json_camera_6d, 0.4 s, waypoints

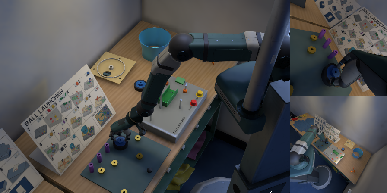R -114 195 1667, 0 68 74, -100 -4 3, 23, tips 15 20 124, 15 73 125, 7 44 75. Base. Camera 2249, 0 -68 -74
{"arm": {"position": [-0.114, 0.195, 1.667], "rotation": [-0.048, 0.736, -0.675, -0.999, -0.035, 0.033], "gripper": 0.023, "thumb": [0.015, 0.020, 0.124], "index": [0.015, 0.073, 0.125], "middle": [0.007, 0.044, 0.075]}, "base": [0.000, 0.000, 0.000]}

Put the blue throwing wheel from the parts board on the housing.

{"arm": {"position": [-0.114, 0.197, 1.670], "rotation": [-0.049, 0.737, -0.674, -0.999, -0.037, 0.032], "gripper": 0.016, "thumb": [0.015, 0.024, 0.124], "index": [0.015, 0.067, 0.125], "middle": [0.007, 0.044, 0.075]}, "base": [0.000, 0.000, 0.000]}
